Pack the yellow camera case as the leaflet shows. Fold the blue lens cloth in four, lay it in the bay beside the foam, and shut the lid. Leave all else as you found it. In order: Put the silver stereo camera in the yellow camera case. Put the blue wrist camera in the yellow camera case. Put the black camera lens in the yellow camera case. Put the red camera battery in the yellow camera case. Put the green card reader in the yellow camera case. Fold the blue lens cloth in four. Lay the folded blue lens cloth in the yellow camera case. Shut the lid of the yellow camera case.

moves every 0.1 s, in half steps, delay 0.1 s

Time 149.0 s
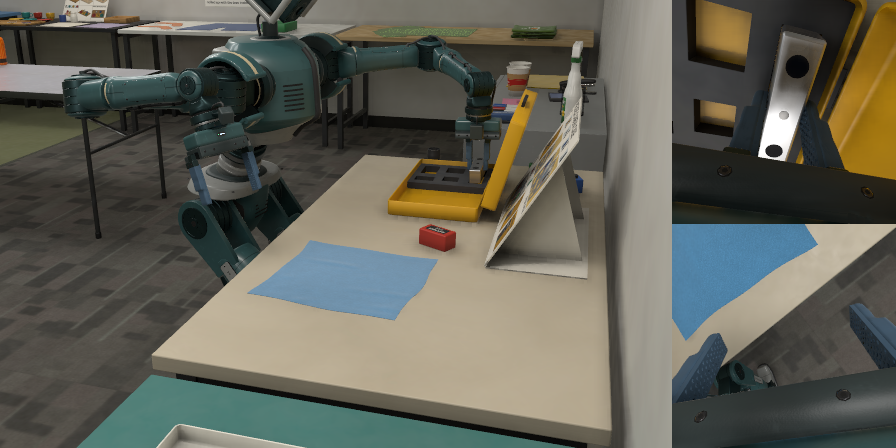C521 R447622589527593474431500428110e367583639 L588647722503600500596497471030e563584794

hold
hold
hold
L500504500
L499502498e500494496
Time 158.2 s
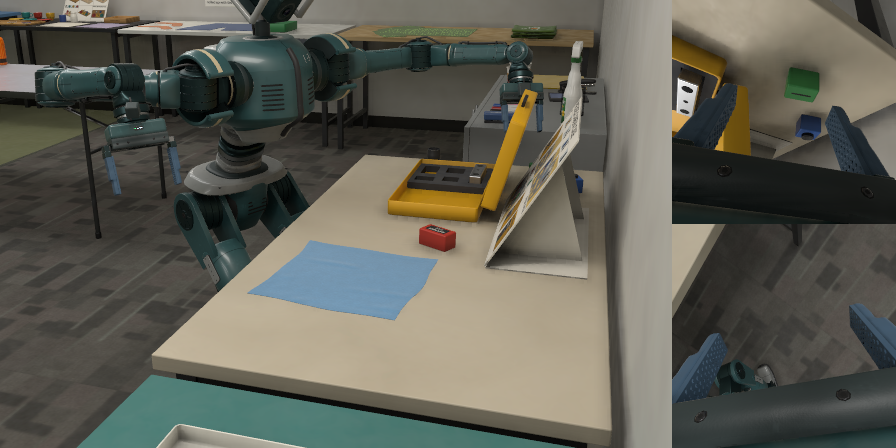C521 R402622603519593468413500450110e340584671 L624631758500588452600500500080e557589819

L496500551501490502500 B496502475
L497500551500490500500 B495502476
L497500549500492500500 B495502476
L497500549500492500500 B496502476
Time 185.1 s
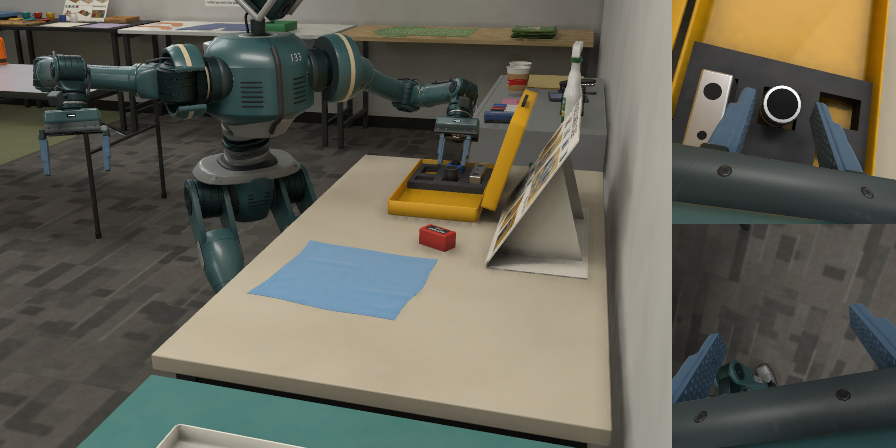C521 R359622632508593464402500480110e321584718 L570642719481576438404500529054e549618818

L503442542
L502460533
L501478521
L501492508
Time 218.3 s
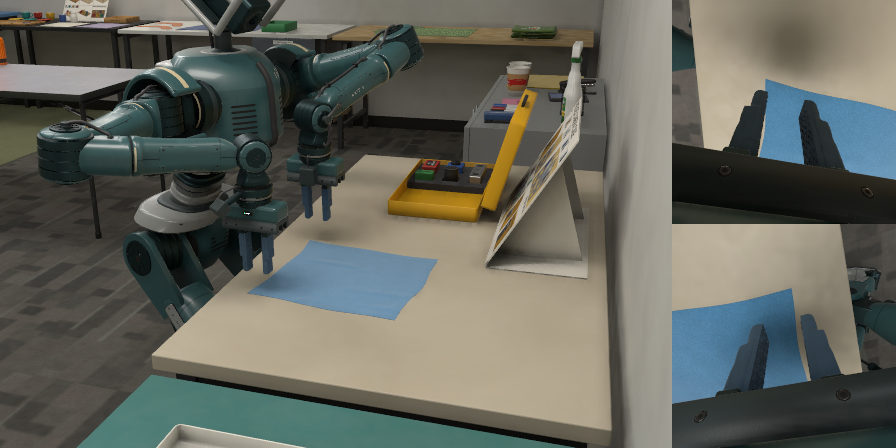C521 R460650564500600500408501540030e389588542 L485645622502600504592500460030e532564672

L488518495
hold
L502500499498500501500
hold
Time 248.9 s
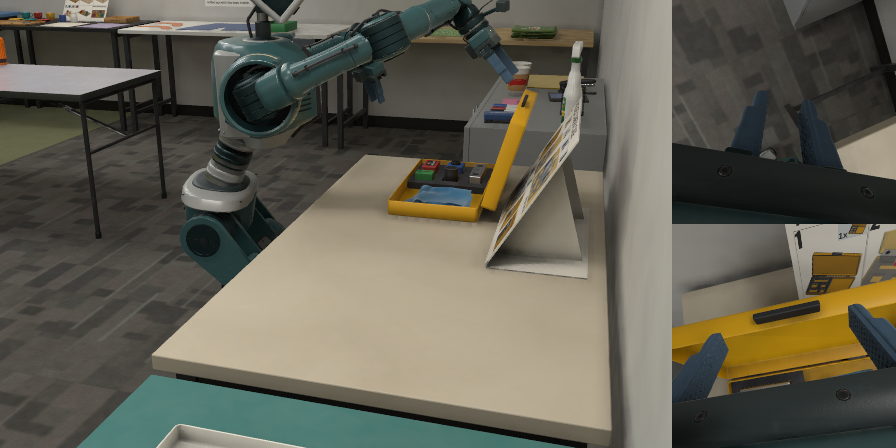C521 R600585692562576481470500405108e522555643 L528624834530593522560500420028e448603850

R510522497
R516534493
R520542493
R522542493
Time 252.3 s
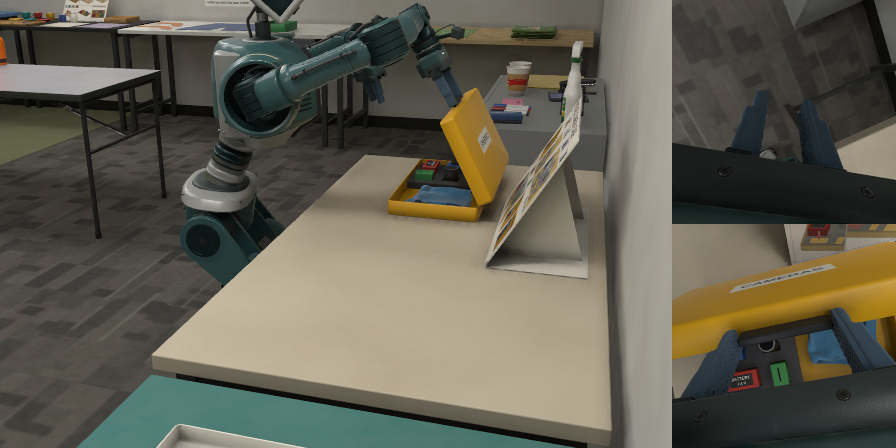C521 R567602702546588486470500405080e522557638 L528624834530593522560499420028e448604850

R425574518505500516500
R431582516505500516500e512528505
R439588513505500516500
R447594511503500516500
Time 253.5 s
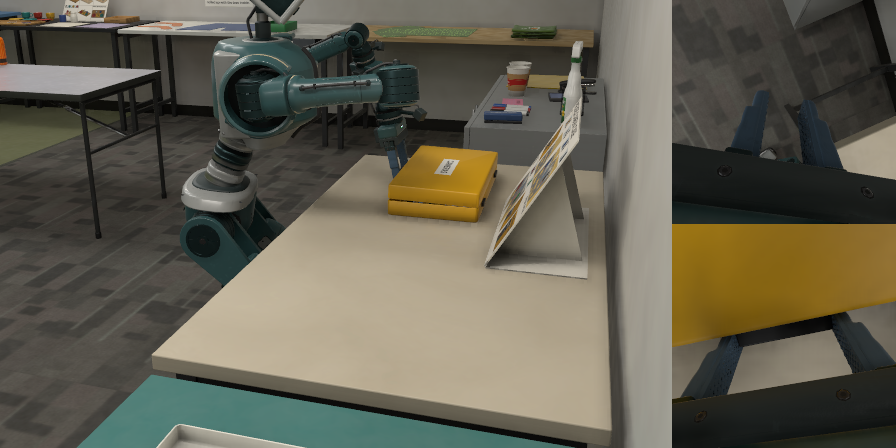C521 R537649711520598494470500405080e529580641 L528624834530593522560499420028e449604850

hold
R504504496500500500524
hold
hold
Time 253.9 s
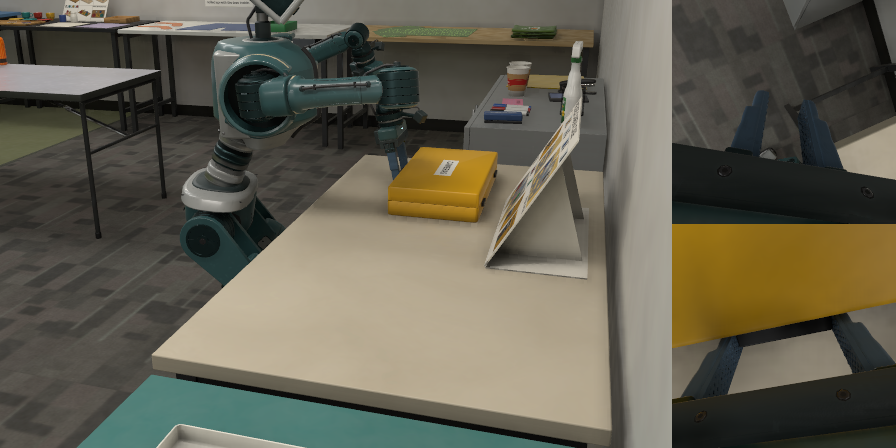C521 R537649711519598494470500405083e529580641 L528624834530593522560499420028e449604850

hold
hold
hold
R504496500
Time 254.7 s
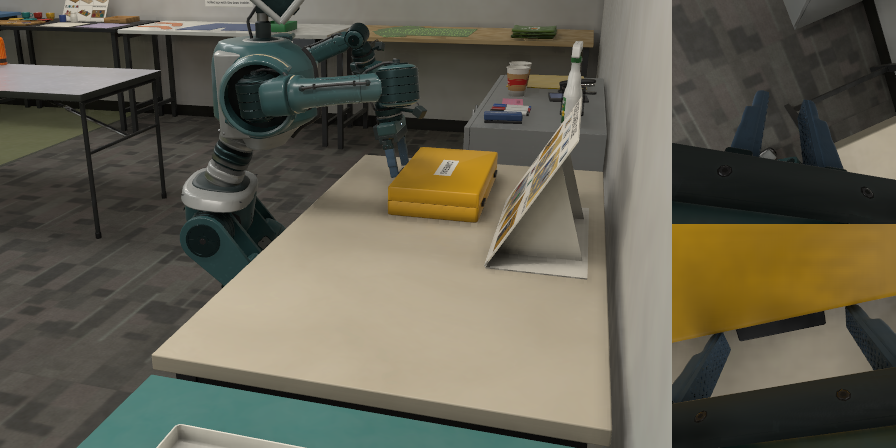C521 R536645711519598494470500405104e529579640 L528624834530593522560500420028e449604850

R485436449500498504500
R490446419502498506500
R491452407502496508500
R493450408502496508500
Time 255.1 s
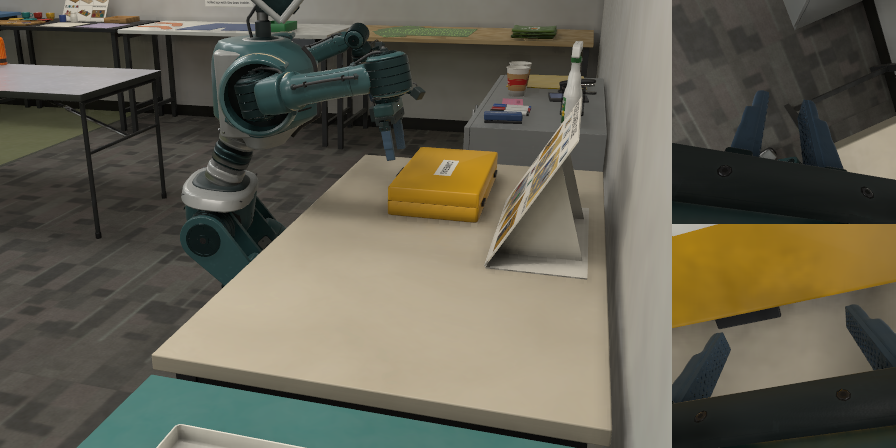C521 R533631698517599496472500404104e523572629 L528624834530593522560500420028e448603850

R492448414502496508500
R492450421502496508500
R493462442
R496474464500498504500
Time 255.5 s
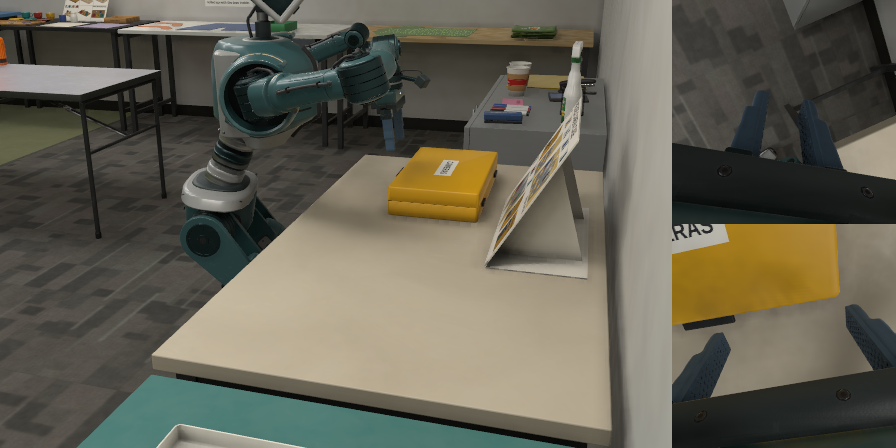C521 R531620680512599498475501403104e510570610 L528624834530593522560499420028e448603850

R497486482
hold
hold
hold
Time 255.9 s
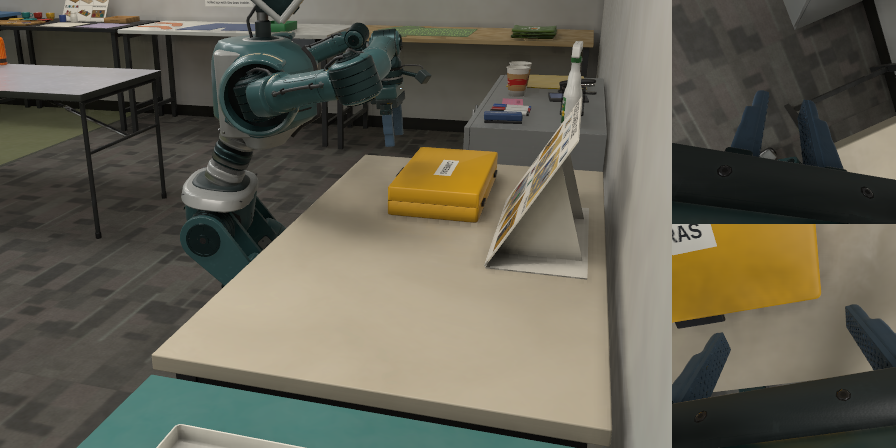C521 R530618677510599498475500403104e506570606 L528624834530593522560500420028e448603850

hold
hold
hold
hold
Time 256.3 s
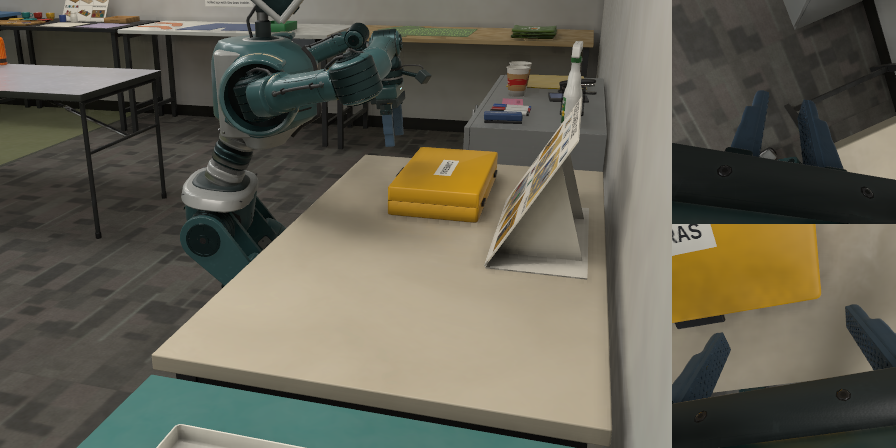C521 R530618677510599497475500403104e506570606 L528624834530593522560500420028e448603850

hold
hold
hold
hold
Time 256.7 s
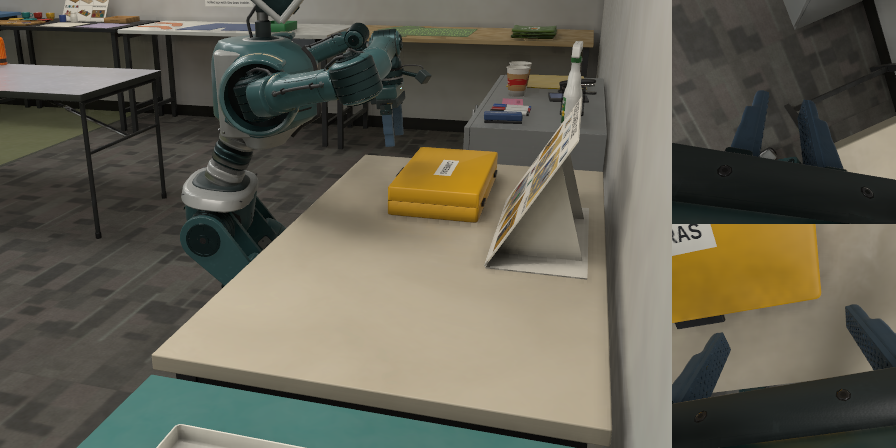C521 R530618677510599497475500403104e506570606 L528624834530593522560500420028e448603850

done
